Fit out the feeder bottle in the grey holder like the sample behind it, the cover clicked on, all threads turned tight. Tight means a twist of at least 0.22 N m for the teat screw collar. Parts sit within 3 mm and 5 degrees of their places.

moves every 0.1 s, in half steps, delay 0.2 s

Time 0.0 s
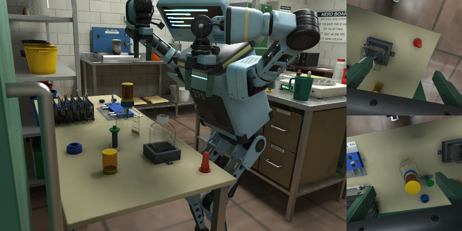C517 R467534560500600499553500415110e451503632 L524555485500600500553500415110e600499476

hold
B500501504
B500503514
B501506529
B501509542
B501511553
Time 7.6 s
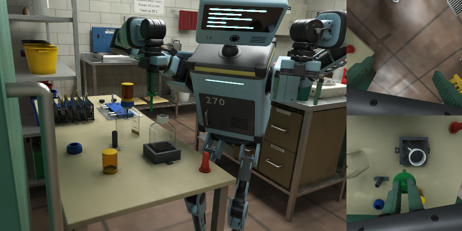C517 R485557501500600501567501426013e444518567 L600555468500600500589500455110e670499499

R520542493
R504560499
R498560501
R498548501
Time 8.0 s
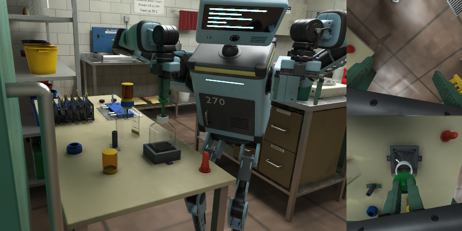C517 R493564498500600500567500426013e448518560 L600555468500600500589500455110e670499499

R500526500
R500508500
hold
hold
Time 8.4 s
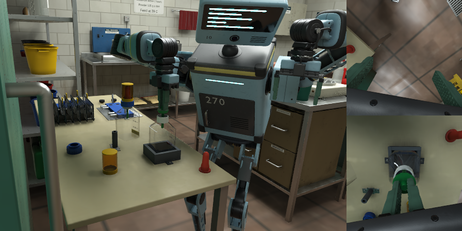C517 R493573498500600500567500426013e446523560 L600555468500600500589500455110e670499499

R500512500
R501524502
R501526502e498502501
R500520500e498502501
R500510500
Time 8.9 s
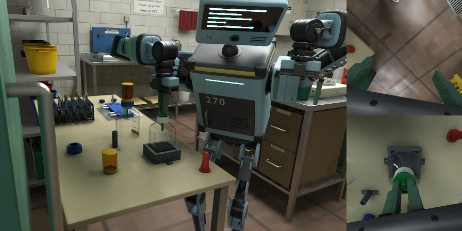C517 R493576499500600500567500426013e446524559 L600555467500600500589500455110e670499499

hold
hold
R500500500500500500519
hold
hold
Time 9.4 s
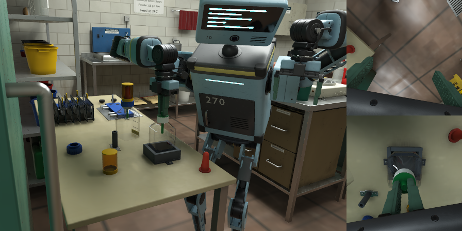C517 R493578499500600500567500426013e446525559 L600555468500600500589500455110e670499499

hold
R500496500500500500516
R502480499500502500500
R503462498500504500500
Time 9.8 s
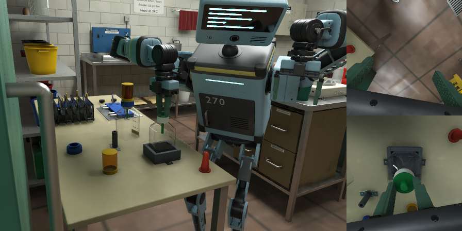C517 R493578499500600500567500426032e446525559 L600555468500600500589500455110e670499499

R511458492500508500500
R524464485500510500500
R540482476500510500500
R553502467500510500500
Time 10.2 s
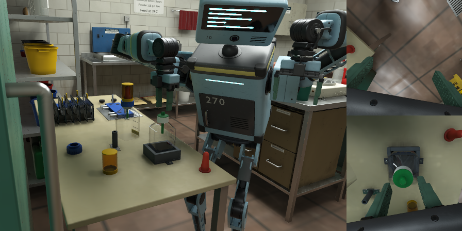C517 R494571498500600500564500423048e447522559 L600555468500600500589500455110e670499499

R562526460500512500500e544496448
R568544458500512500500
R568554458500510500500
R565560460498510501500
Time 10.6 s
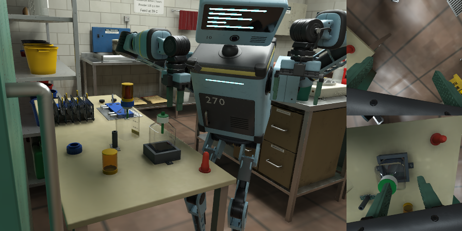C517 R505571491500600500558500418048e455520550 L600555468500600500589500455110e670499499

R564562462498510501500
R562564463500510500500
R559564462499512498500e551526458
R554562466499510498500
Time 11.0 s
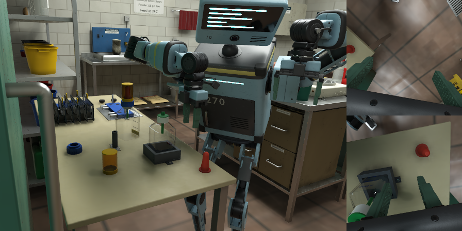C517 R520584482499600501551501414048e467525537 L600555468500600500589500455110e670499499

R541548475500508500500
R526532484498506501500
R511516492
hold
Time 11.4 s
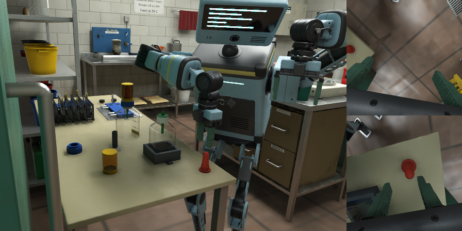C517 R532597475500600501544501410048e478531528 L600555467500600500589500455110e670499499

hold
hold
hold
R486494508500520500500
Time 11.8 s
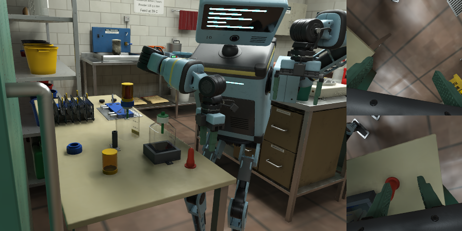C517 R533599474500600500543500410048e479532527 L600555468500600500589500455110e670499499

R469490515500540500500
R455490520500546500500
R452494522502546499500
R457502519502544499500
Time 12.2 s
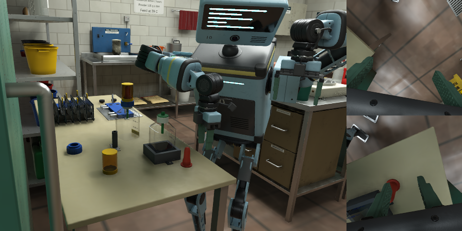C517 R530598475500600500529500404048e476531529 L600555467500600501589500455110e671499499

R469512515500540500500
R484510509500526500500
hold
hold
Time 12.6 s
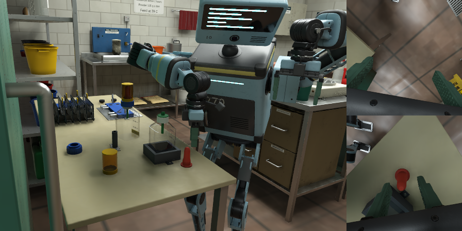C517 R521599479501600500496500400048e468529534 L600555468500600501589500455110e671499499

hold
R496500501501520502500
R491500504501538502500e499486506
R487500507500544500500
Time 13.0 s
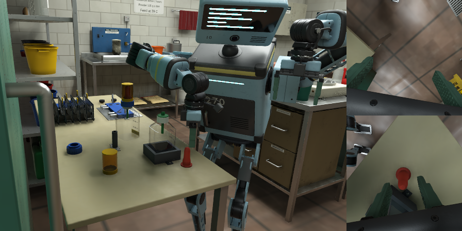C517 R520599480501600500492500400048e468529535 L600555467500600500589500455110e670499499

R486500508500546500500
R487500507500546500500
R491500504500542500500
R497500502500526500500
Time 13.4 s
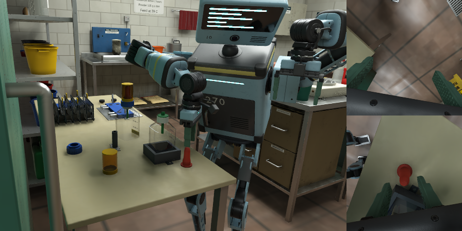C517 R518599481500600500461500408048e467527536 L600555468500600500589500455110e670499499

R500500500
hold
hold
R500514500
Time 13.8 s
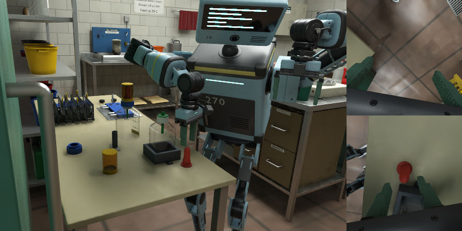C517 R517599482500600500443500418048e466526537 L600555468500600500589500455110e670499499

R500530500
R500546500
R500554500
R500544500
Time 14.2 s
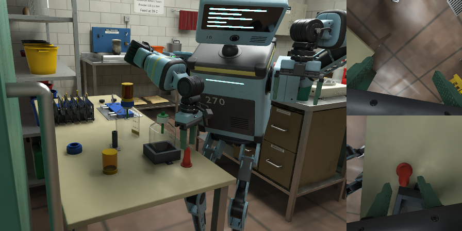C517 R517603481500600500443500418048e466528537 L600555468500600500589500455110e670499499

R500530500500500500471e505508494
R500516500
R500504500
hold
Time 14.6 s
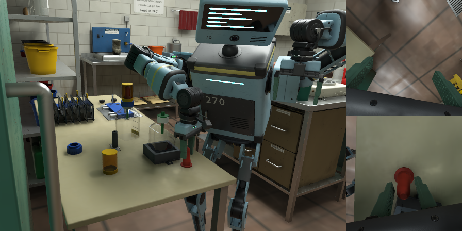C517 R517612481500600500443500418031e466532535 L600555468500600500589500455110e670499499

R500496500500498500495
R500480500500490500500
R500458500500480500500
R500432500500468500500
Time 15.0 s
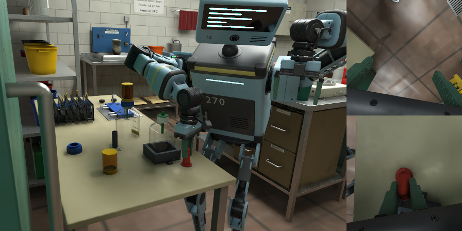C517 R517611481500600500444500417019e466532535 L600555467500600501589500455110e670499499

R500414500500458500491
R494406502500456500500
R491408504500456500500
R494442505500472500503
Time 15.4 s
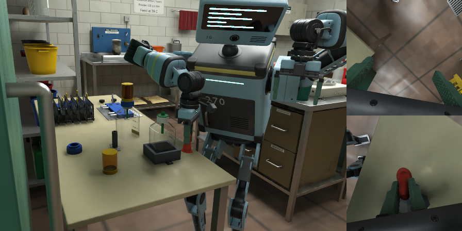C517 R516595482500600500468500405016e466527537 L600555468500600501589500455110e670499499

hold
hold
R500500500500500500500
hold
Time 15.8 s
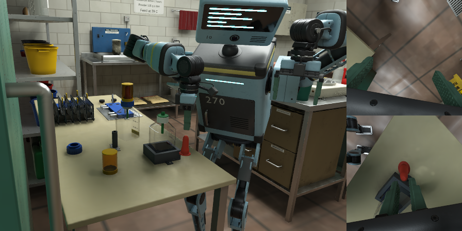C517 R515585482500600500484500401018e464522540 L600555468500600500589500455110e670499499

hold
hold
hold
hold
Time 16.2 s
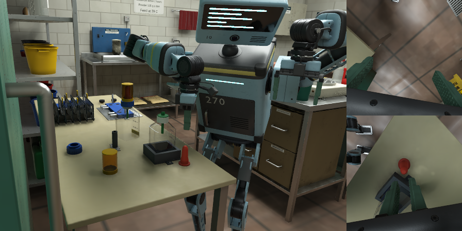C517 R515585483500600500484500401018e464522540 L600555468500600500589500455110e670499499

R500516500500506500529
R500530500500514500500
R498538501500520500500
R498540501500526500500
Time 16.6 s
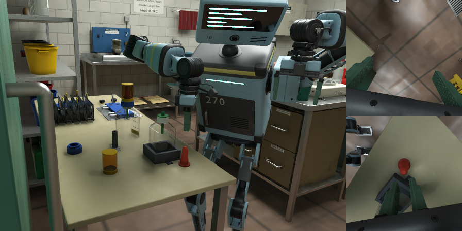C517 R515588482500600500481500402027e464523540 L600555468500600500589500455110e670499499

R498540501500528500500
R498540501500528500500
R498540501500528500500
R500540500500526500500
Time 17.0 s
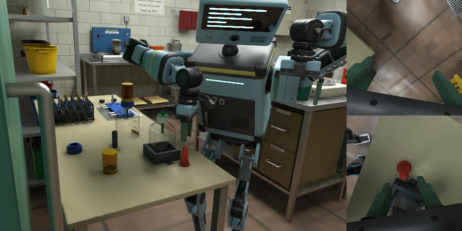C517 R515596483500600500462500407047e464526539 L600555468500600500589500455110e670499499

R500546500500522500500
R500550500500516500500
R500546503e503516493
R500536500500502500500e505508494
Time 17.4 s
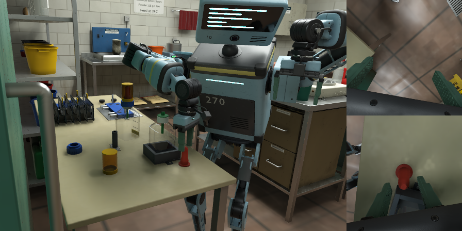C517 R515606483500600500446500416047e464530537 L600555468500600500589500455110e670499499

R500520500e502508496
hold
hold
R500498500500500500470
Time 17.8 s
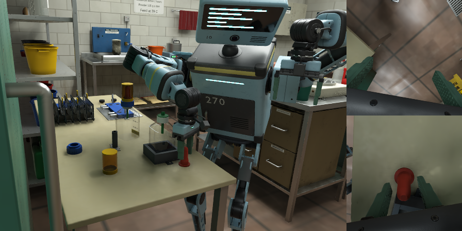C517 R515613483500600500444500417047e464533536 L600555468500600500589500455110e670499499

hold
hold
hold
hold
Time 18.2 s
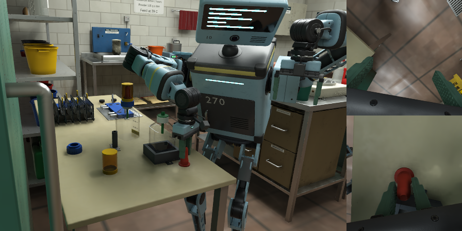C517 R515612483500600500444500417022e464533536 L600555468500600500589500455110e670499499

hold
hold
R500500500500500500497
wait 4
R500476500500488500500
R500446500498476501500
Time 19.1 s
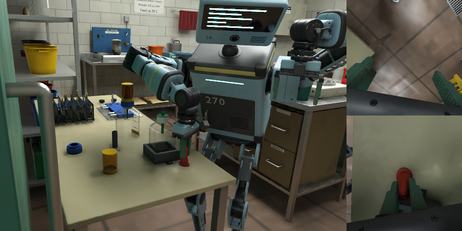C517 R515612483500600500444500417018e464533536 L600555468500600500589500455110e670499499

R500418500498462501500
R498400501500452500500
R492392506502450499500
R485392511500448500500e489454530
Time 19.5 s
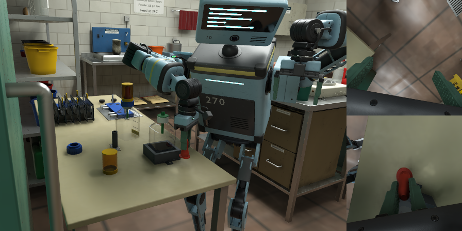C517 R515602483500600500459499409018e464529538 L600555467500600501589500455110e670499499

R474396516500446500500e488458531
R466400522500448500500e480466537
R456410532500448500500e470476544
R448422537500446500500e466480549
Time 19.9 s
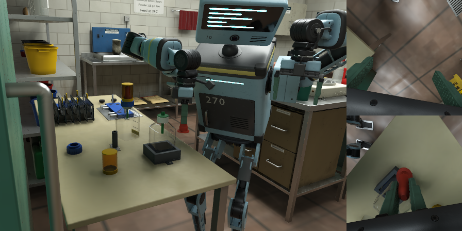C517 R511578485500600500498500400018e461519544 L600555467500600500589500455110e670499499

R443452541502448499500
R446480539502450499500
R455506533500458500500
R468520523500470500500
